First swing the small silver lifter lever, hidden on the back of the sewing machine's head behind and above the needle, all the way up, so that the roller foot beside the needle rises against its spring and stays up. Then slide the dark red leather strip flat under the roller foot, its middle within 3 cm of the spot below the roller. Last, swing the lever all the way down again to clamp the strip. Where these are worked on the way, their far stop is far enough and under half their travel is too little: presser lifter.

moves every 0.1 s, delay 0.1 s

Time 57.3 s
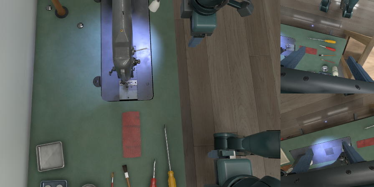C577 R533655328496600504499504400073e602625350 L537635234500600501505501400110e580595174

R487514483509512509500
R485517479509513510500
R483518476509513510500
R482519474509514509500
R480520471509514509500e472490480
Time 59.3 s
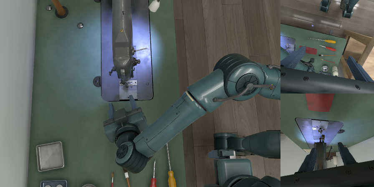C577 R484692289484564575406514468055e552633290 L537635234500600501505501400110e580595174

R481506510503512510500
R485504509503510509500
R490503507502506506500
R495501504501503503500
hold
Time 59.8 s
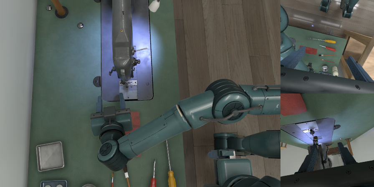C577 R476695293489558581401501486055e549646279 L537635234500600501505501400110e581595174

hold
R500500500500500500462
R499501503502500501500
R499502505503500501500
R500504509505499501500e498508507
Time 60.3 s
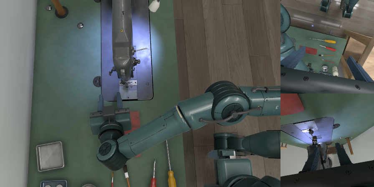C577 R476695294488556582401500486038e549647278 L537635234500600501505501400110e581595174

R500504514508500501500e500511508
R499505516509500501500e499512504
R499504516509500501500e499511503
R499505517509499501500e499511507
R499504517508499501500
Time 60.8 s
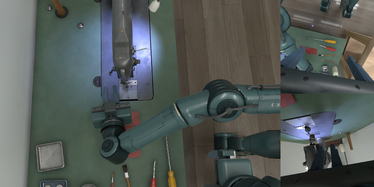C577 R476697301487544589401500486017e549652281 L537635234500600501504501400110e581595174

R499502517505500501500
R499501517502500501500
R499500517501500502500
R498499515500500503500
R496498511499500507500
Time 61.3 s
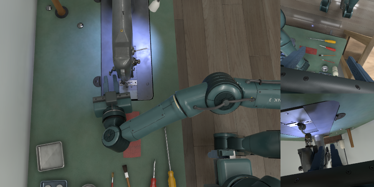C577 R475698310486537592401498485017e549654286 L537635234500600501505501400110e580595174

R494497507499500511500e501502511 Le500500500
R493496503499500515500
R491494501499500517500
R491493501499500518500
R491492501500500519500
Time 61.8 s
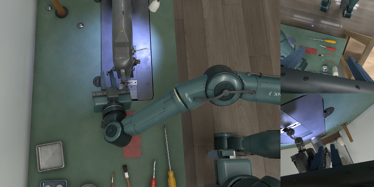C577 R472696312478535591404475486018e549653291 L537635234500600501505501400110e580595174

R492491501500500519500
R492490500499500519500
R493490500499500519500
R494489500500500519500
R495489500500500519500
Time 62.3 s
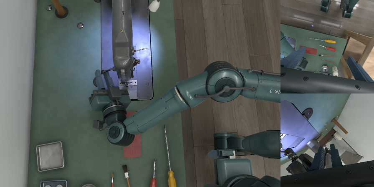C577 R468693312467526591418444487018e549652293 L537635234500600501505501400110e580595174

R496489500499500518500
R497489500499500518500
R498488500500500518500
R499488500500500517500
R500488500500500516500
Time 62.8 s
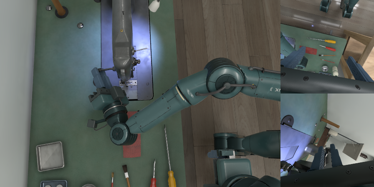C577 R466687312460515591442420487017e550651294 L537635234500600501505501400110e580595174

R500492500499500512500
R500495500500500508500
R500495501
hold
hold
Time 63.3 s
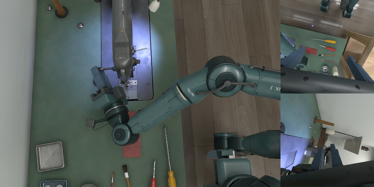C577 R466685312458509590455411488018e550651296 L537635234500600501505501400110e580595174

R501497497501500499516
R501498492501500498500
R501501481501499496500
R501505472502496494500
R501506467503492492500
R502504467503489490500
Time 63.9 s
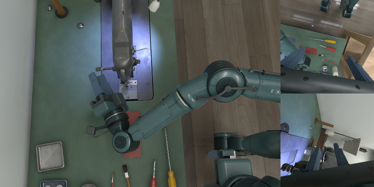C577 R466685305456510590451414485034e549651292 L537635234500600501504501400110e580595174

R503504472502488488500
R504506477501488486500
R505507480500489485500
R506508481500489484500
R506508482500489484500
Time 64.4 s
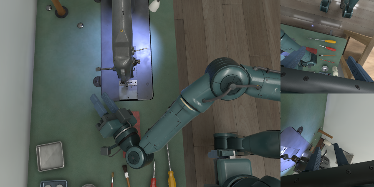C577 R468688291442519579438427471034e550645293 L537635234500600501505501400110e580595174

R506508482500489484500
R506507482500488484500
R506507482500488485500
R507507483500488486500
R508507483500487487500
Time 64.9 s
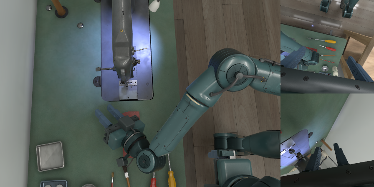C577 R471692281434537566427447457034e551640297 L537635234500600501505501400110e580595174

R509507485501486488500
R510506486502484490500
R511506487503483492500
R511506488503483492500
R511506488502483492500
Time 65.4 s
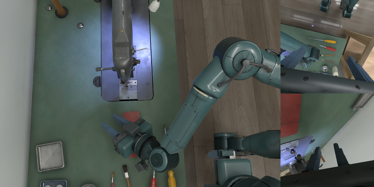C577 R476695273428549548433464436034e554636303 L537635234500600501505501400110e580595174

R511505488502482493500
R511505488502482493500
R512505488503483493500
R512506488503483492500
R512506488503482492500
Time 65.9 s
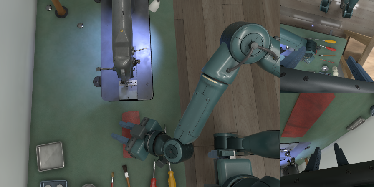C577 R482698267423558526453475415034e557633311 L537635234500600501505501400110e580595174

R513506488502482493500
R513506488502482493500
R511507489503483493500e505504512
R508508490504483493500e504507512
R506509492505483494500
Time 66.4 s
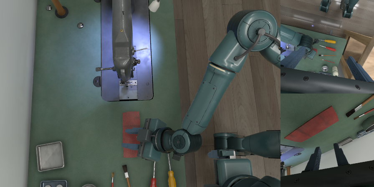C577 R489701260426568505480485403034e561632317 L537635234500600501505501400110e580595174

R505508493505482494500
R505510493506482494500e502506507
R505510493506483494500e501508506
R505510493505484495500
R504508494505484495500
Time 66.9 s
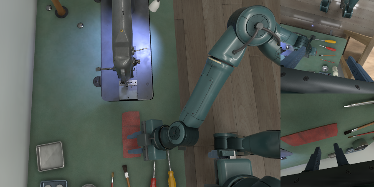C577 R492707256436576490511496401034e562635320 L537635234500600501505501400110e580595174

R503506496504488496500
R502504497502492497500
R501502499501496499500
R501501500
hold
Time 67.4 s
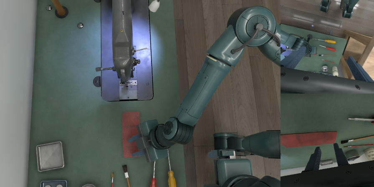C577 R493709254444581482529500404034e562634320 L537635234500600501505501400110e580595174

hold
R500501500
R500505500
R500510500
R500515500501499500500
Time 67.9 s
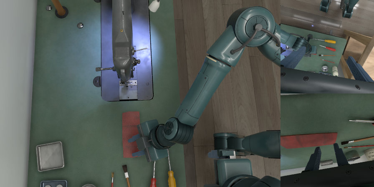C577 R493711254443581483529500404034e562635320 L537635234500600501505501400110e580595174

R500518501
R501517501500499500500
R500513501
R499513503500502499500
R495511506501505498500
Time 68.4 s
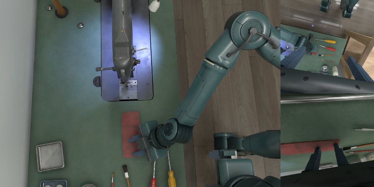C577 R493716254442580482531501405034e560638320 L537635234500600501504501400110e580595174

R488510510501511497500
R482509515501515498500
R481508517500518498500
R479508518500519498500
R479508519501520499500
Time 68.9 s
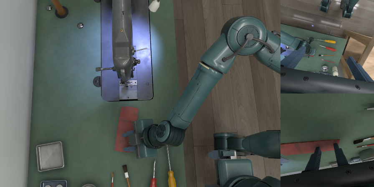C577 R486716259441580495508500400034e559639317 L537635233500600501505501400110e580595174

R479508519501520499500
R479508520500520499500
R479508520500520499500
R480507520500519499500
R480508521500519499500
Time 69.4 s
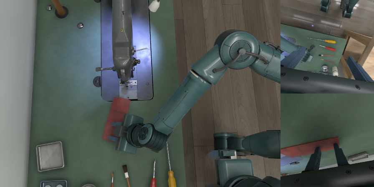C577 R475715268443580516474500404034e555642310 L537635233500600501505501400110e580595174

R480508522500519499500
R481508521500519499500
R481508522500520499500
R482508522500520499500
R483508521500518499500
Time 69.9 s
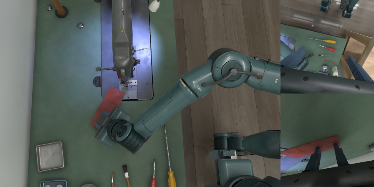C577 R465715279452581534442500418034e551647300 L537635233500600501505501400110e580595174

R484508520500516500500
R488508516500513500500
R493508511500509499500
R497508506
R499508503
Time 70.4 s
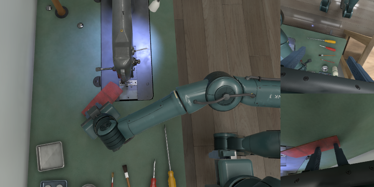C577 R459715286461581545425500434034e549655287 L537635233500600501505501400110e580595174

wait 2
R499502501500500500514
R500502502
R500499501499498500500
R502495500499495500500
R503493499499490500500
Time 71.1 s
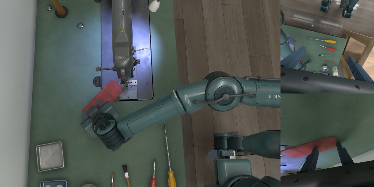C577 R459715286460581544426500433048e549654288 L537635234500600501505501400110e580595174

R505494497500487500500
R505496496500486500500
R505498496500487500500
R504499497500490500500
R502500498500493500500
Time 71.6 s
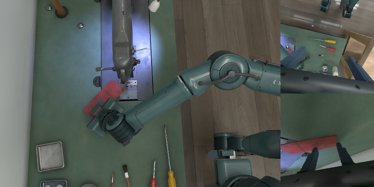C577 R461713285452581534442500418048e551648300 L537635234500600501505501400110e580595174

R501500499
hold
hold
hold
R501503501
R502507502500499499500
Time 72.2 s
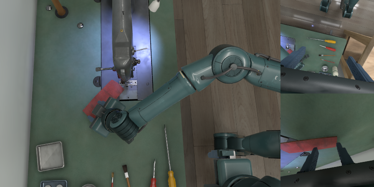C577 R462712284450581531447500415048e552647302 L537635234500600501505501400110e580595174

R502511503
R502513503
R502513503
R502515503
hold
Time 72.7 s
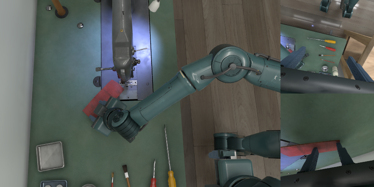C577 R462715285449580531448500415048e552648303 L537635233500600501504501400110e580595174

hold
R502514503500501498500
R502513504499503498500
R501513505499507498500
R501513506499513498500
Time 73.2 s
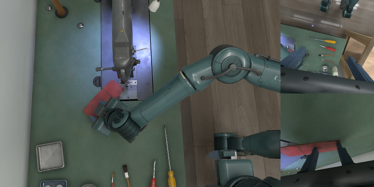C577 R462715285449580532447500415048e552648303 L537635233500600501505501400110e580595174

R501513507499516498500
R501513507500518498500
R501513508500518498500
R501512507499518498500
R501512506499515499500
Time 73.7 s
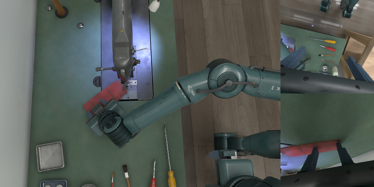C577 R462715288459580544427500432048e549652294 L537635233500600501505501400110e580595174

R501512505499510499500
R501512504499506499500
hold
hold
hold
